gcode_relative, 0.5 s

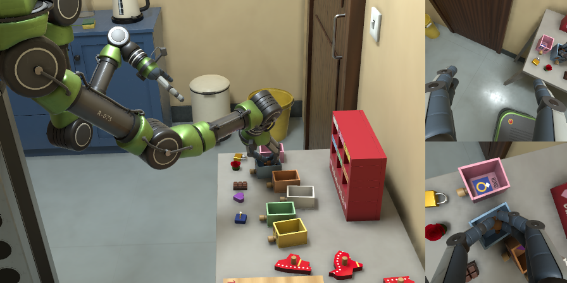R 641 130 50, 39 22 -89, 85 -45 26, 7, tips 0 -11 145, 12 10 145, -12 15 147. L 387 395 201, 63 13 -77, 20 -98 0, 126, tips 0 75 145, 12 -74 147, -12 -74 147. Base. Camera 309 -1229 920, 10 86 -50, 99 -15 -6

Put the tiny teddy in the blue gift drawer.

T1 G91 G1 X0.0 Y0.0 Z0.0 A0.0 B0.0 C0.0 S16.3
T1 M100 (thumb) 0.0 -9.2 1.4
T1 M100 (index) 0.0 6.5 1.0
T1 M100 (middle) 0.0 7.8 1.3
